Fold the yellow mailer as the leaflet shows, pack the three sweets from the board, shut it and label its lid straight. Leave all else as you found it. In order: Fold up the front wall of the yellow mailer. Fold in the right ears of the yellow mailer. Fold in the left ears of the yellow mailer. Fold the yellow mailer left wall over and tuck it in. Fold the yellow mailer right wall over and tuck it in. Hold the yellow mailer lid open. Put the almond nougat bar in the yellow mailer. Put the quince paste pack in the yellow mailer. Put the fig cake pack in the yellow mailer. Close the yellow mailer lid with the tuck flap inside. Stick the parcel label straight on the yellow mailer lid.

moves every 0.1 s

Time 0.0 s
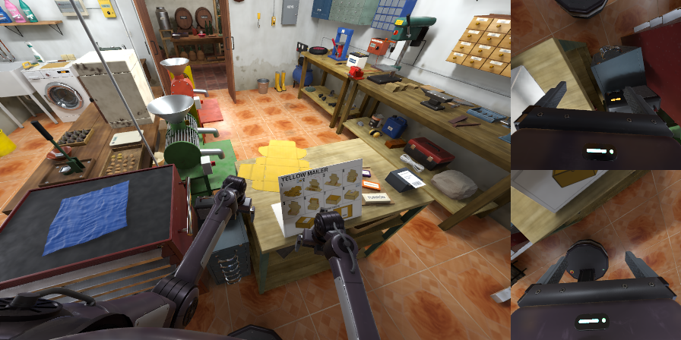C545 R553679317500600500598500481110e553629227 L480679354500600500402500518110e452625268 E511544

R500499499 L500499499
E491500
E468499
E436499
E403498
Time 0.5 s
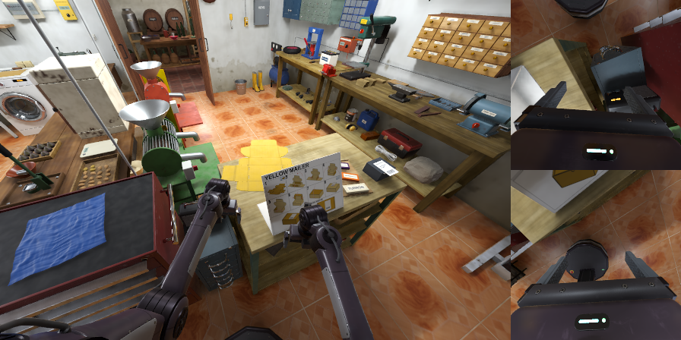C545 R537679325500600500600500498110e552629236 L459679349500600500400500502110e446625259 E501544

E377497
E363497
E362497
E375497
E400498
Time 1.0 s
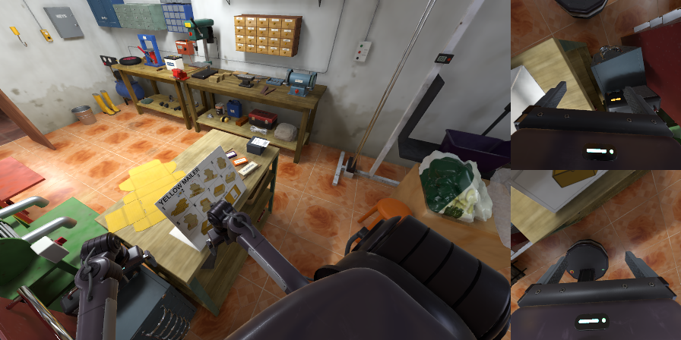C544 R465680327500600500577500563110e534630269 L390680295500600500423500437110e438625218 E461543

E435499
hold
R501500499
hold
hold
hold
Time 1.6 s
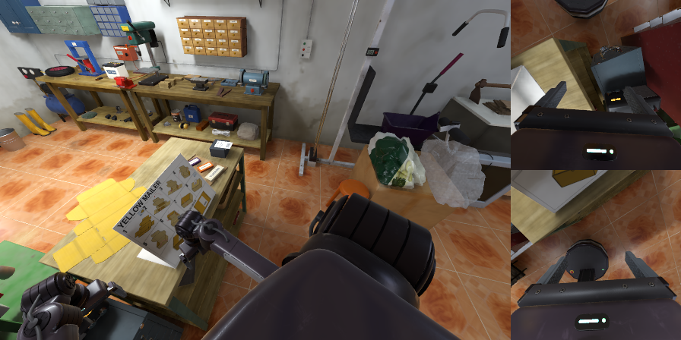C543 R449680320500600500566500575110e527630274 L380680276500600500434500425110e440625208 E451543

hold
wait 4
L509499489
L519499479
L528500468
L534499462e534509470
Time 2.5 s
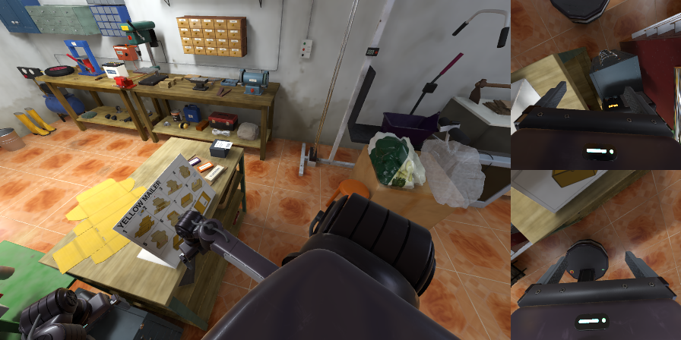C544 R449680320500600500566500575110e527630274 L389680266500600500434500425110e448628200 E451543

L537500459e538506469
L537500458e538503469
L536500459
L534500461
L527500469
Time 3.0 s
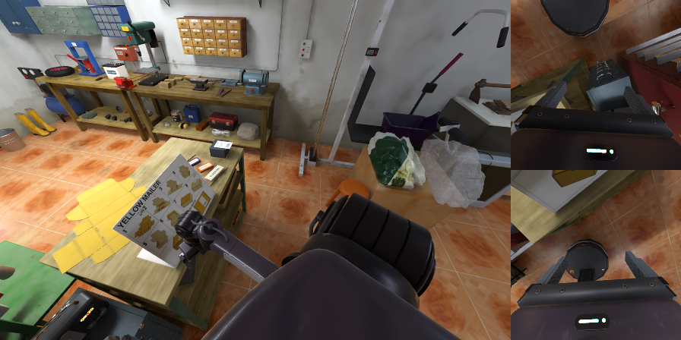C543 R448680320500600500566500575110e526630275 L408680244500600500434500425110e469629181 E451543

L519500479
L509500490
L503500497
hold
hold
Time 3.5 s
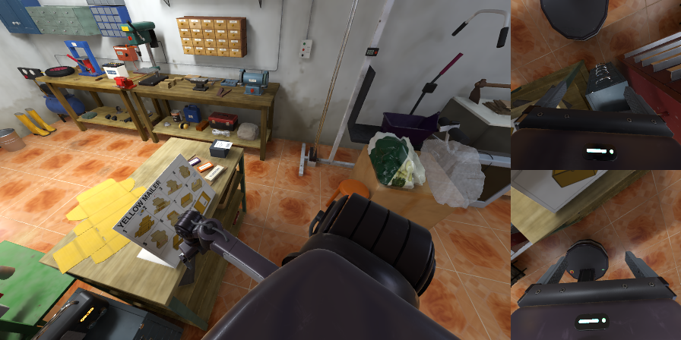C543 R448680320500600500566500575110e526630275 L411680241500600500434500425110e474627176 E451543

hold
hold
L502499499
hold
hold
hold
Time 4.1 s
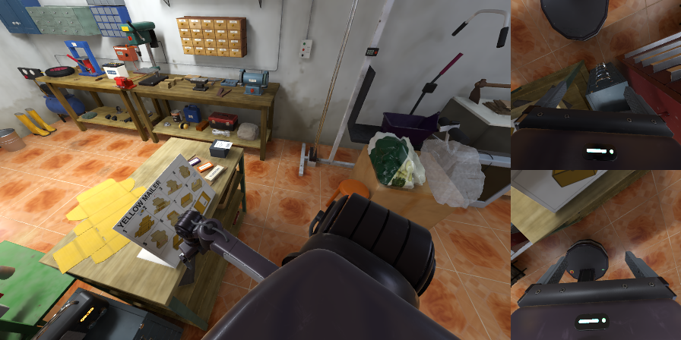C543 R448680320500600500566500575110e526630275 L411680241500600500434500425110e474627176 E451543

E508500
L501499499 E529501
E561503
E594504
E620506
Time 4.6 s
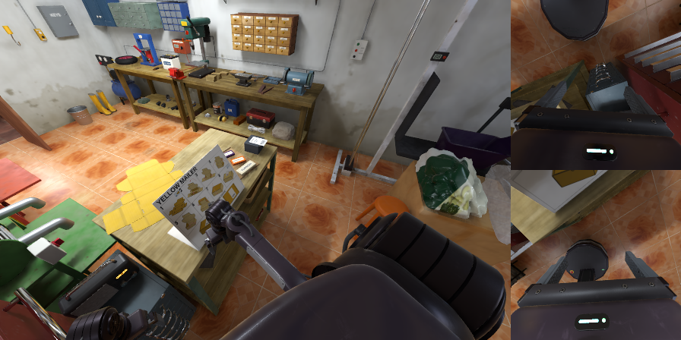C544 R476680331500600500584500554110e538630265 L418679264500600500416500446110e461627185 E467544

E634506
E635507
E622506
E596505
E561503
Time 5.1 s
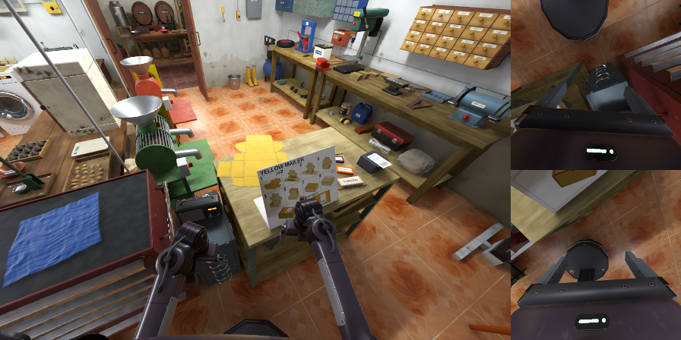C546 R543679323500600500600500492110e552629234 L457678305500600500400500508110e443626217 E505546

hold
hold
hold
hold
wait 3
B503497496
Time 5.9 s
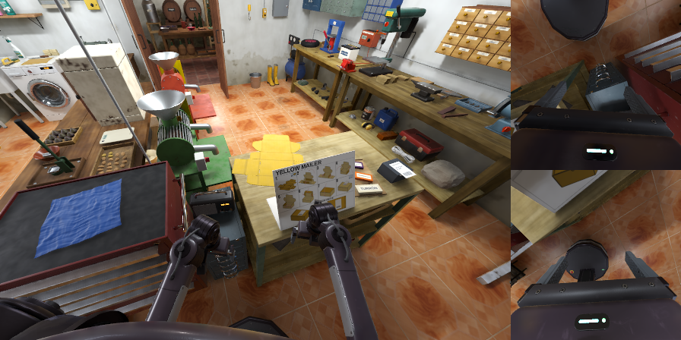C546 R549679320500600500599500485110e553629230 L462678308500600500401500515110e442626220 E509546

B509492488
B517485478
B524478468
B530471459
B535466452
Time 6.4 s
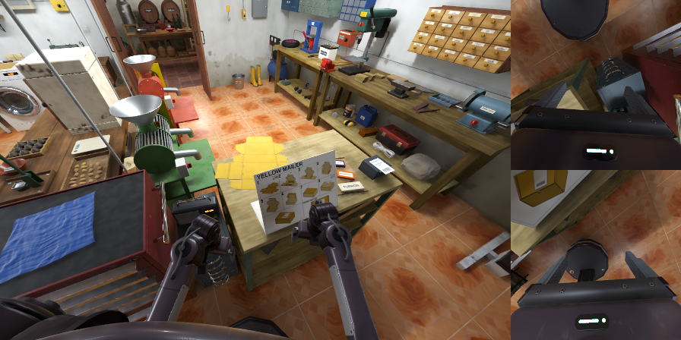C546 R550679321500600500599500485110e554629231 L463679309500600500401500515110e443627221 E509546

B540461446
B544458440
B546455436
B547453434
B547452434
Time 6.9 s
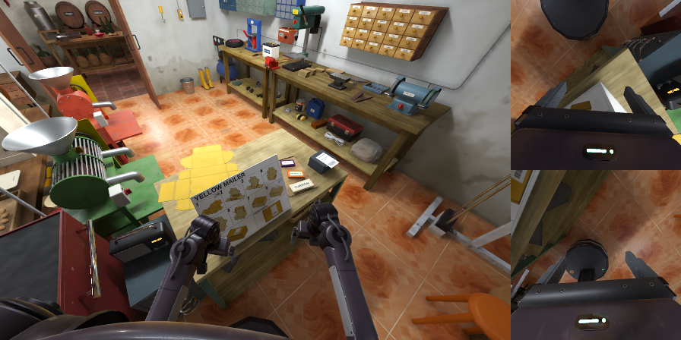C546 R550679320500600500599500485110e553629230 L462679308500600500401500515110e443626220 E509546

B546453435
B545455437
B543459441
B539463446
B534467453
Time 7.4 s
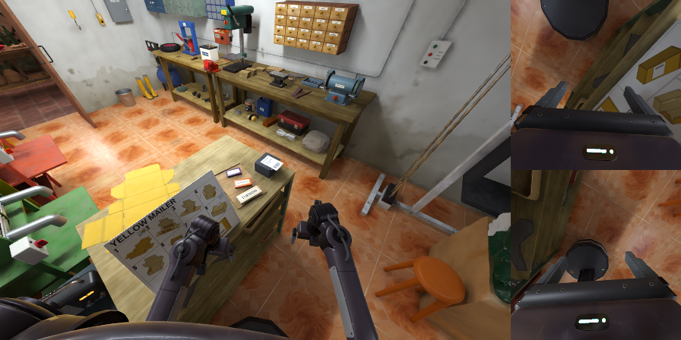C546 R549679319500600500599500485110e552629229 L462678307500600500401500515110e441626219 E509546

B528472461
B522479470
B516486479
B509493489
hold
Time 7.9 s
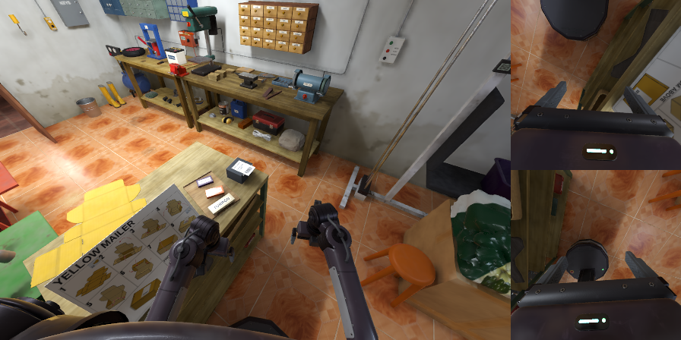C546 R548679319499600500599501485110e551629229 L461678307500600500401500515110e440626219 E509546

B503499500
B507497500
B513495500
B517493500
B522490500
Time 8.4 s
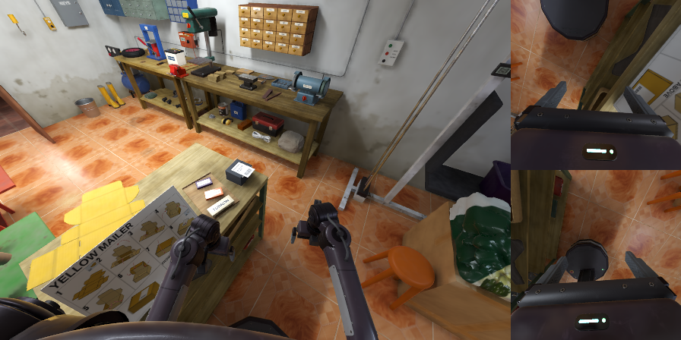C546 R549679321500600500599500485110e553629231 L462678309500600500401500515110e443627222 E509546

B525489500
B528488500
B531487500
B535485501
B539483501
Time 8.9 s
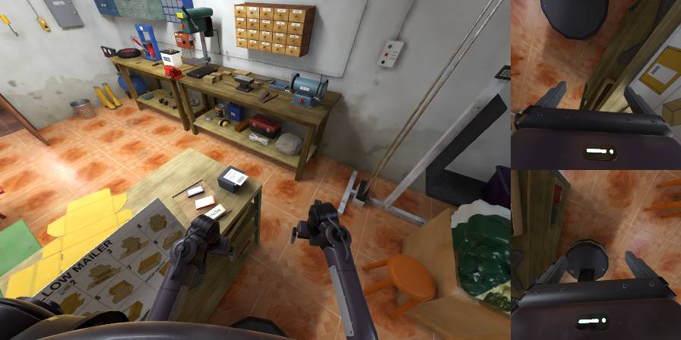C546 R549679321500600500599500485110e553629231 L462678309500600500401500515110e442626221 E509546

B542482500
B545481500
B547480500
B549479500
B551478500
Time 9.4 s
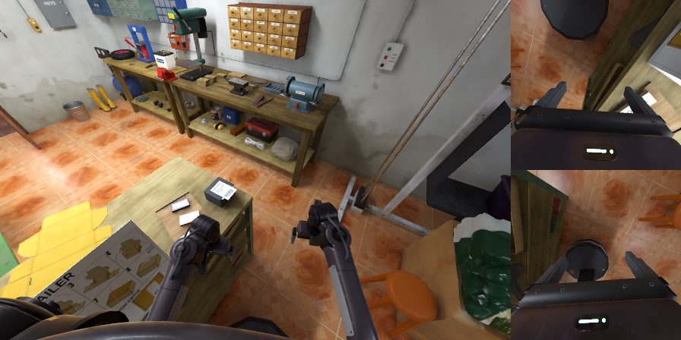C546 R549679320500600500599500485110e553629230 L462678308500600500401500515110e442626221 E509546

B553477500
B555476500
B557476500
B558476501
B559475501
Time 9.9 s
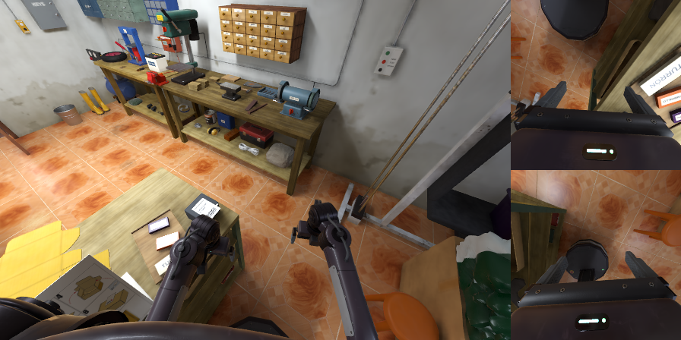C546 R549679320500600500599500485110e553629230 L462678308500600500401500515110e442626221 E509546

B559475500
B559475500
B558475500
B558475500
B558475500
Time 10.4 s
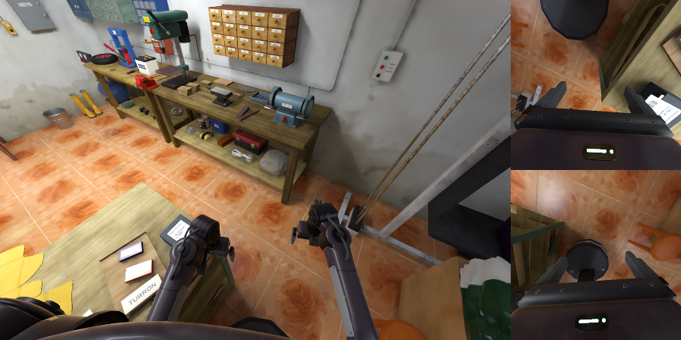C546 R549679320500600500599500485110e553629230 L462678308500600500401500515110e442626220 E509546

B557475500
B555476501
R500499499 B554477501
B552478500
B550479500
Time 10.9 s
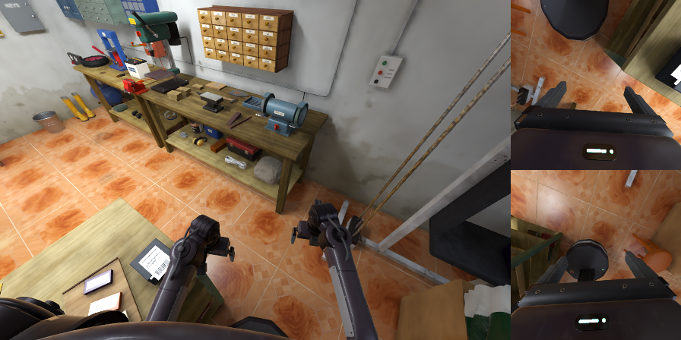C546 R549679320500600500599500485110e552629230 L462678308500600500401500515110e442626220 E509546

B547480500
B544481500
B541482500
B539484500
B536485500
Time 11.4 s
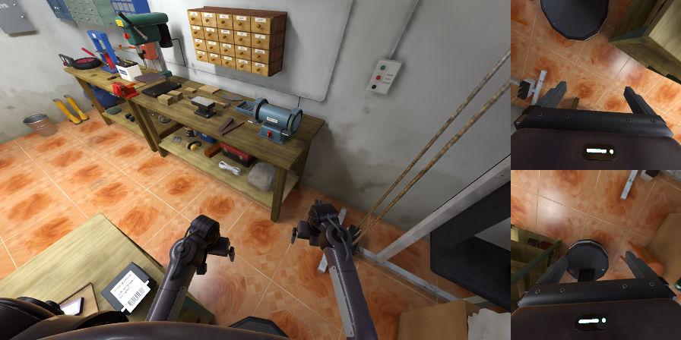C546 R549679320500600500599500485110e552629229 L462678308500600500401500515110e441626220 E509546

B532486500
B528488500
B524490500
B520491500
B516493501
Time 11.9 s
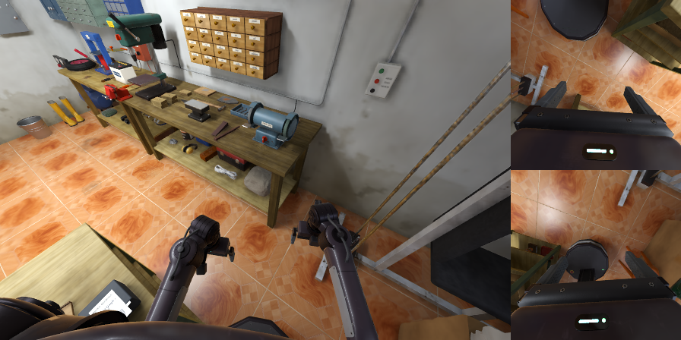C546 R549679320500600500599500485110e552629229 L462678308500600500401500515110e441626219 E509546

B513495501
B509496500
hold
B502499502
B504498507
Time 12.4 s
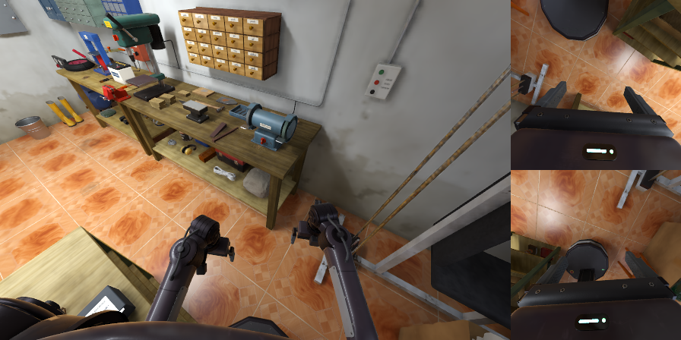C546 R549679320500600500599500485110e552629229 L462678308500600500401500515110e441626220 E509546

B509496513
B513495520
B518493527
B522491534
B526489540
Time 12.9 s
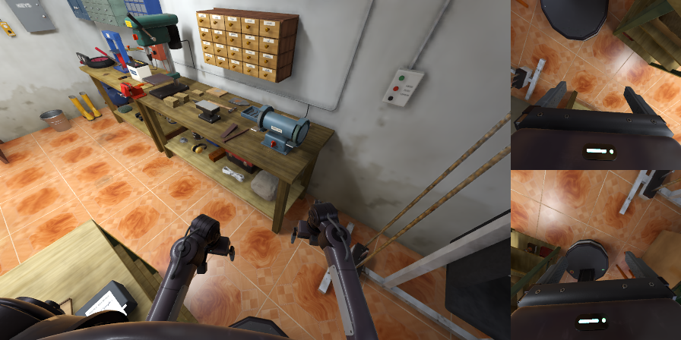C546 R549679321500600500599500485110e553629231 L462679309500600500401500515110e442627221 E509546

B529488546
B532487552
B536486557
B539484561
B542483566
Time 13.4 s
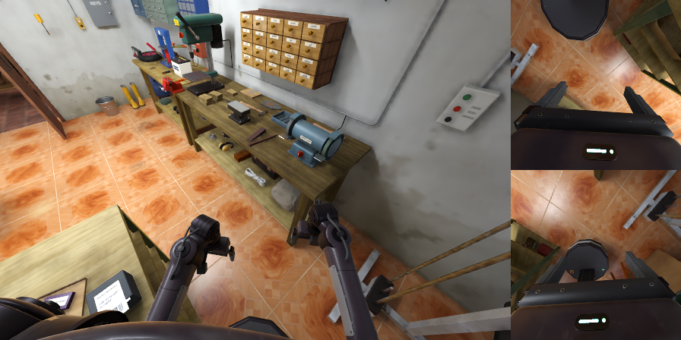C546 R549679321500600500599500485110e553629231 L462678309500600500401500515110e442626221 E509546

B545483570
B548482573
B549481576
B551481579
B552481581
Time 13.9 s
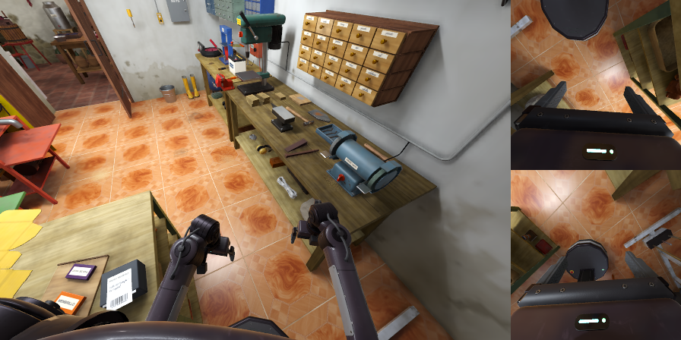C546 R549679320500600500599500485110e552629231 L462678308500600500401500515110e441626221 E509546

B553481582
B553481583
B554480584
B554480583
L499500499 B553480582
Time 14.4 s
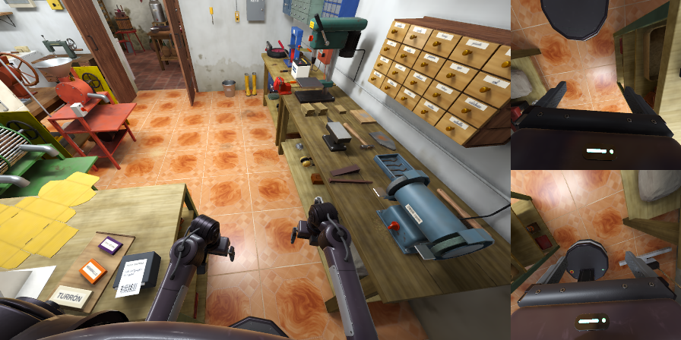C546 R549679320500600500599500485110e552629230 L462678308500600500401500515110e442626221 E509546

B552481581
B550481579
B549482576
B547482573
B545483570
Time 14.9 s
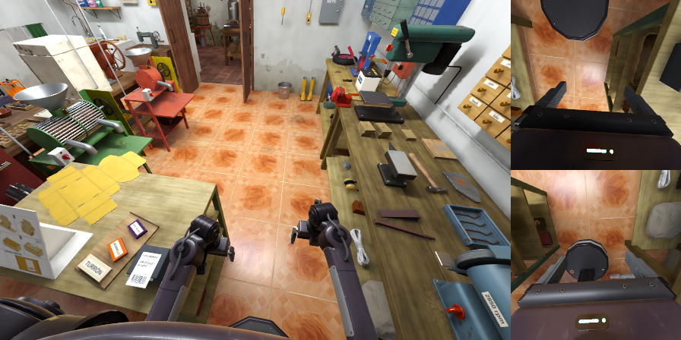C546 R549679320500600500599500485110e552629230 L462678308500600500401500515110e441626220 E509546

B542484566
B539485561
B535486556
B532487551
B529488545
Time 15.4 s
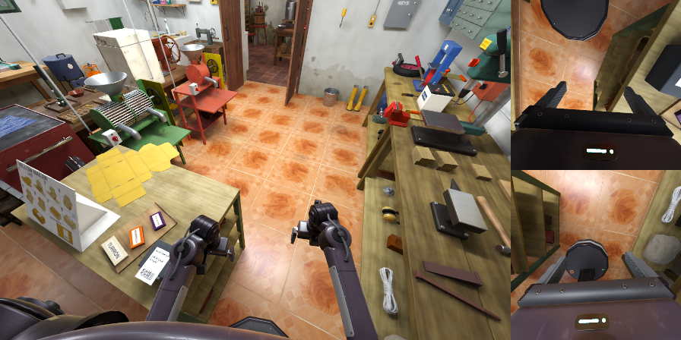C546 R549679320500600500599500485110e552629229 L462678308500600500401500515110e441626220 E509546

B525489539
B521491533
B517493527
B513494520
B508496514
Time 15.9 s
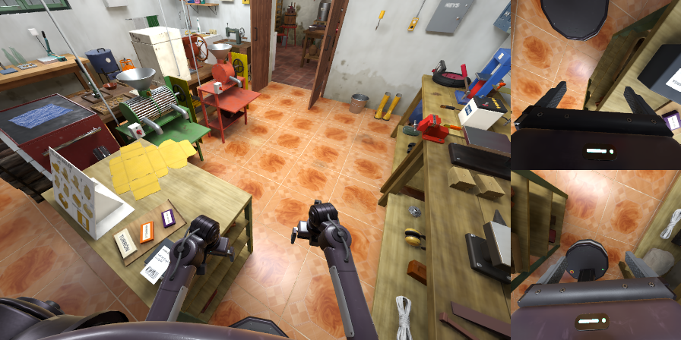C546 R549679320500600500599500485110e552629229 L462678308500600500401500515110e442626219 E509546

B504498507
B502499502
B505498500
B510495500
B516493500
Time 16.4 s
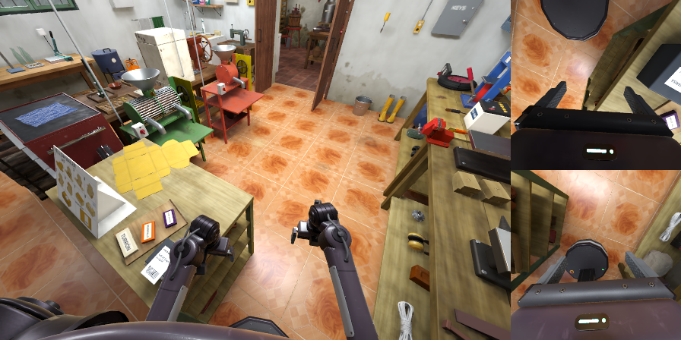C546 R550679321500600500599500485110e554629231 L462678309500600500401500515110e443626222 E509546

B521491500
B526488500
B530486500
B534484500
B537483500
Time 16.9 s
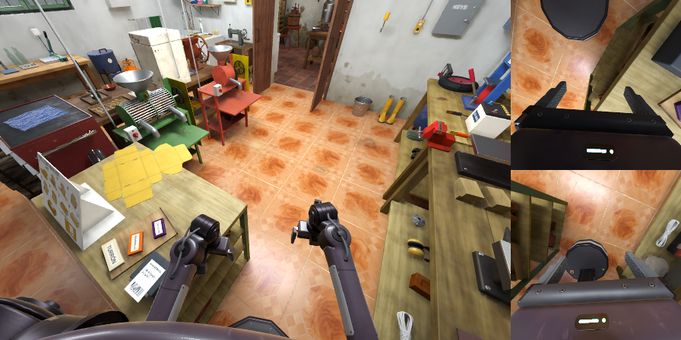C546 R549679321500600500599500485110e553629231 L462679308500600500401500515110e442626221 E509546

B541481500
B544480500
B548478500
B551477500
B553476500
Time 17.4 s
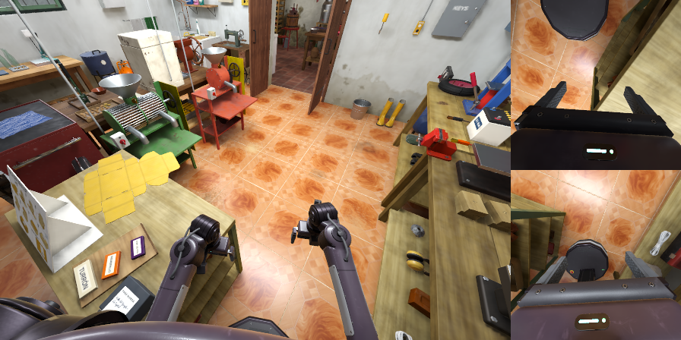C546 R549679321500600500599500485110e553629231 L462679309500600500401500515110e442626221 E509546

B554475500
B556474500
B557474500
B557474500
B557474500
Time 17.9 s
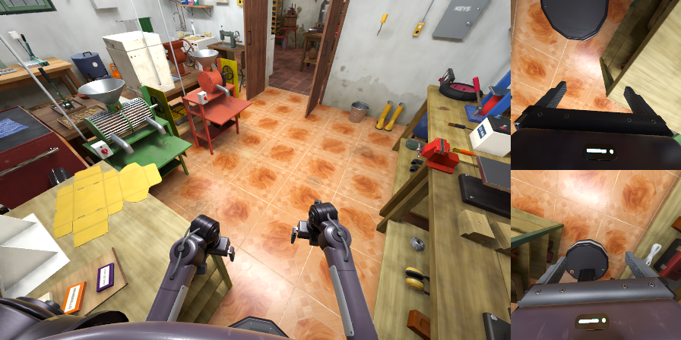C546 R549679320500600500599500485110e553629230 L462678308500600500401500515110e442626221 E509546

B557474500
B556475500
B554475500
B552476500
B550477500
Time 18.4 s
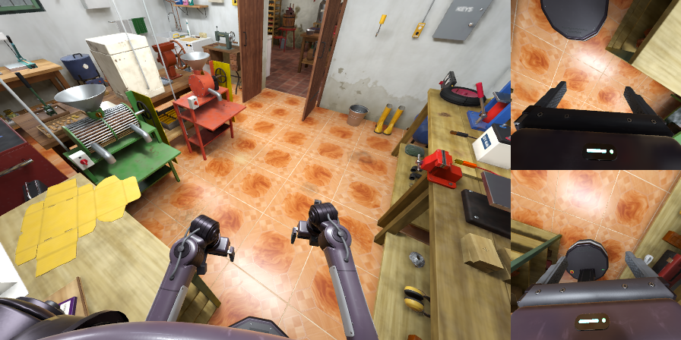C546 R549679320500600500599500485110e552629229 L462679308500600500401500515110e442626220 E509546

B548478500
B545479500
B542481500
B538483500
B534485500
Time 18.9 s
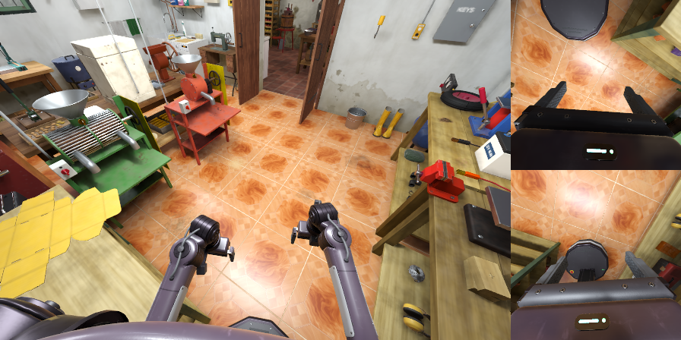C546 R549679320500600500599500485110e552629229 L462678308500600500401500515110e441626220 E509546

B530487500
B525489500
B520490500
B515492500
B511495500
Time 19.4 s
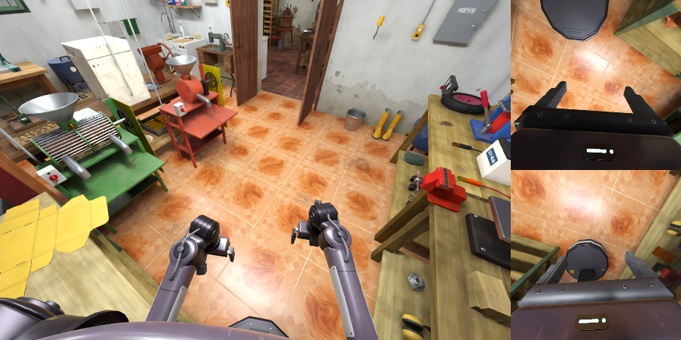C546 R549679320500600500599500485110e552629229 L462678307500600500401500515110e441626219 E509546

B506498500
B502499502
B503498506
B508496513
B513494520
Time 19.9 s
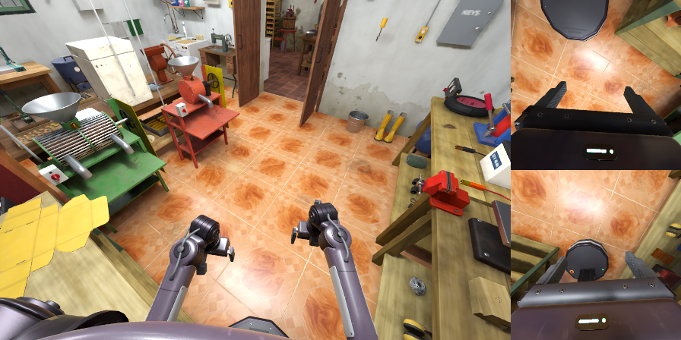C546 R549679321500600500599500485110e553629231 L462678309500600500401500515110e443626222 E509546

B517492527
B521491533
B525489540
B528487545
B531486551
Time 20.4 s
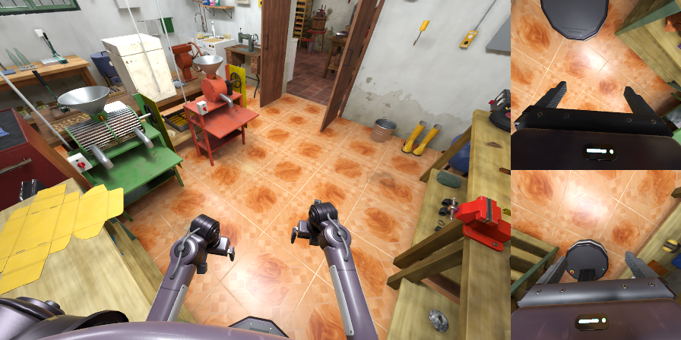C546 R549679321500600500599500485110e553629230 L462679308500600500401500515110e442626221 E509546

B535485556
B538484561
B541483565
B543482569
B546481573
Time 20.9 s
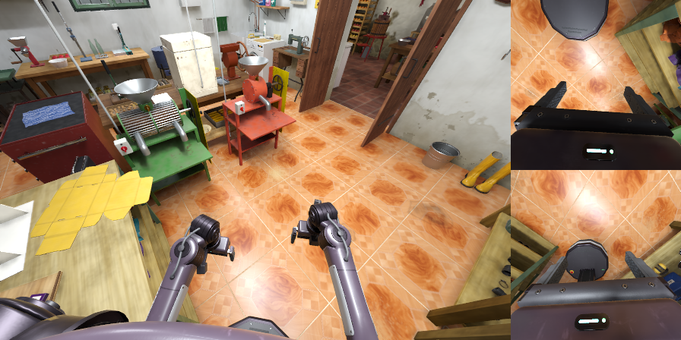C546 R549679321500600500599500485110e552629231 L462679309500600500401500515110e442626221 E509546

B548480577
B550480579
B551479581
B551479582
B552479583
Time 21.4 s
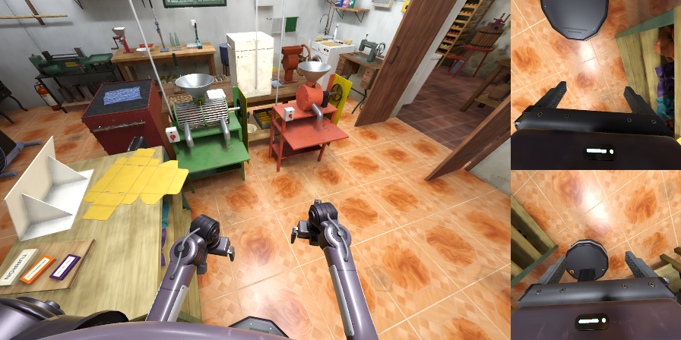C546 R549679320500600500599500485110e552629230 L462678308500600500401500515110e441626221 E509546

B552479583
B552479583
B552479582
B551479581
B549480579
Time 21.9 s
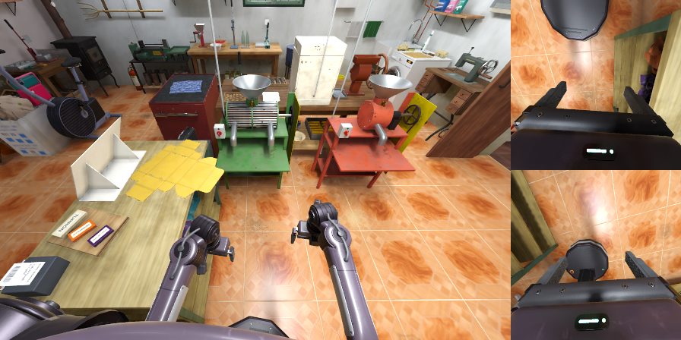C546 R549679320500600500599500485110e552629230 L462678308500600500401500515110e441626220 E509546

B548481577
B546481573
B543481569
B541482566
B538484561
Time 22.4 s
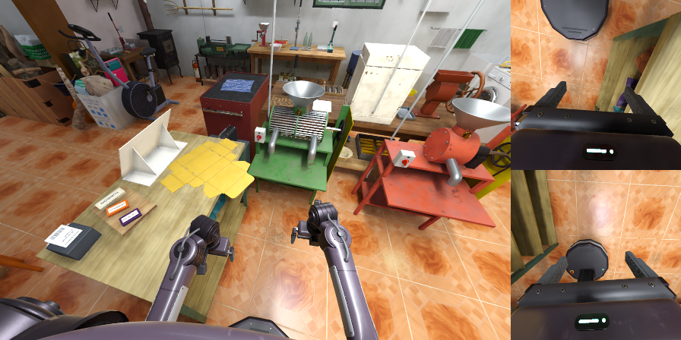C546 R549679320500600500599500485110e552629230 L462678308500600500401500515110e441626220 E509546

B535485556
B532486551
B529487546
B525489540
B520491533
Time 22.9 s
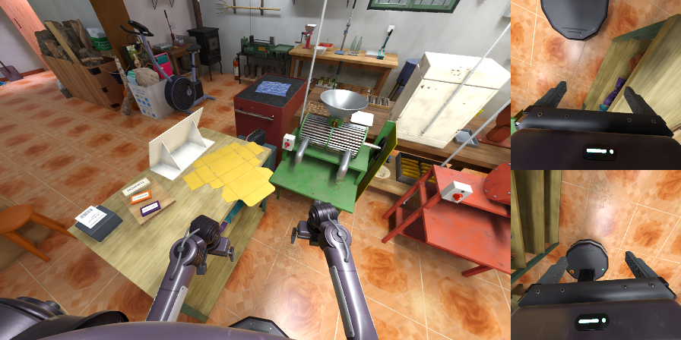C546 R549679320500600500599500485110e552629229 L462678308500600500401500515110e441626220 E509546

B516493527
B512494521
B508496514
B504498506
hold
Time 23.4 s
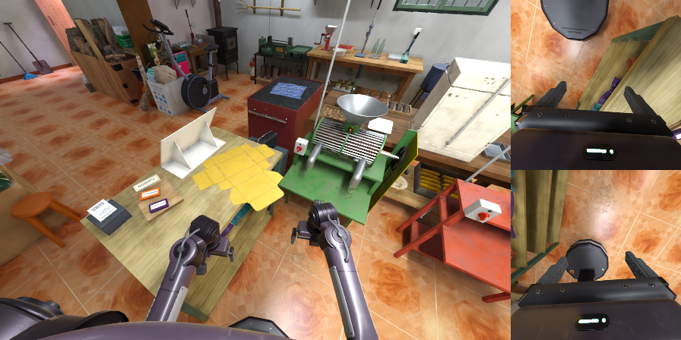C546 R549679320500600500599500485110e552629229 L462678308500600500401500515110e442626220 E509546

hold
hold
hold
hold
hold
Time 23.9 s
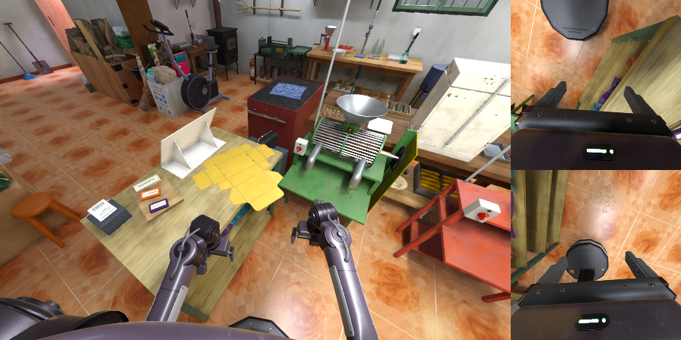C546 R549679320500600500599500485110e553629230 L462679308500600500401500515110e442626221 E509546

L502499501501501500500
L505499504502504500500
L509498508503508499500
L515497513504512499500
L520496518506516499500
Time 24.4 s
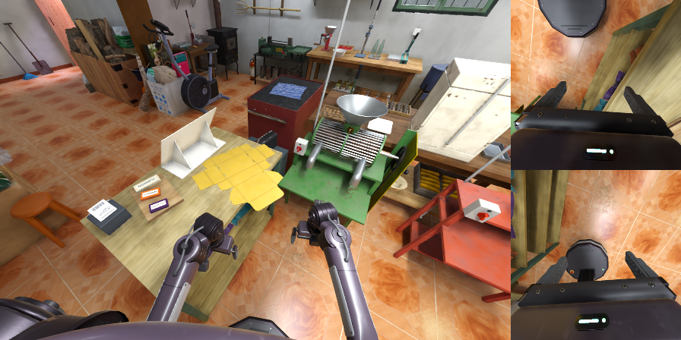C546 R549679320500600500599500485110e553629230 L466678312501600504403500526110e441627224 E509546

L524496522507520499500
L529495525509524499500
L533493527510528500500
L536492527511531501500
L539491527512535502500
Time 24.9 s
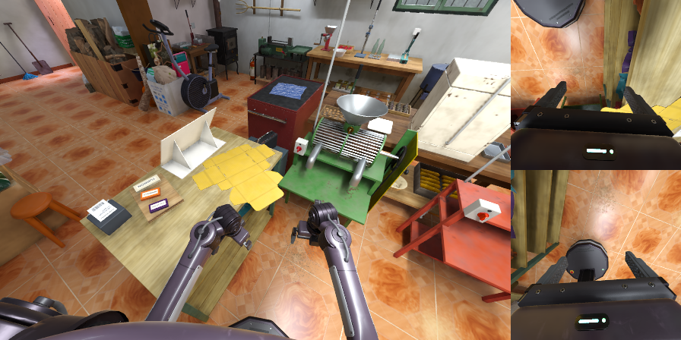C546 R549679320500600500599500485110e553629230 L482675326507598519427492567110e439629237 E509546

L540492526513538504500e493499534
L540493525514540505500e493497535
L539494523514542507500e493495539
L535496521514544510500e493492542
L529499520514545512500e492488543
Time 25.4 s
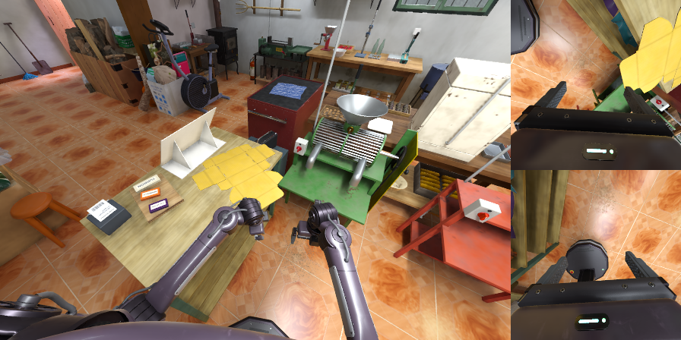C546 R549679320500600500599500485110e553629230 L504672340515593534497466594110e434627257 E509546

L522502519513546514500e491484544
L513506519512546517500e490481544
L502510520512546519500
L491512521510546521500
L483513519508546522500e489471540
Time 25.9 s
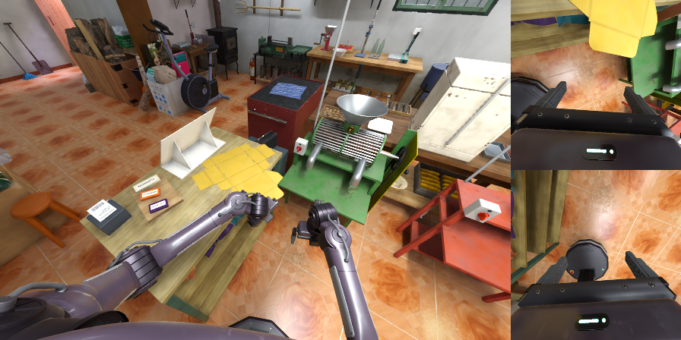C546 R549679320500600500599500485110e552629229 L508677352517590540579463549110e428616280 E509546

L480514513506547522500e489468537
L478514505504546522500e491468532
L479512499502545520500e494469528
L482506499500543517500e497467527
L489496503499539512500e502465528
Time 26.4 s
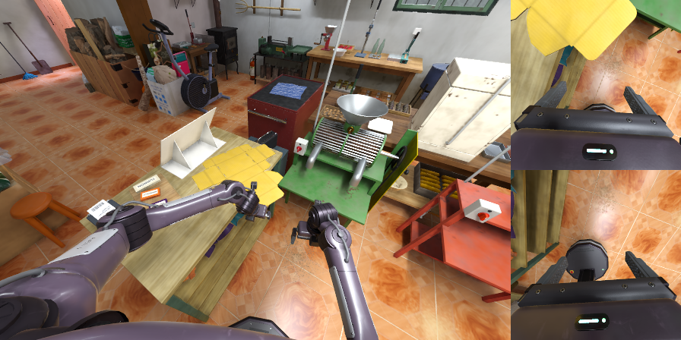C546 R549679320500600500599500485110e553629229 L497684355513594532594499466110e423598297 E509546

L498485507498534508500e507463527
L501477509497530505500e509462524
L500472509496527505500e511461521
L494471509496525505500e510461518
L489469509496522505500e509461515
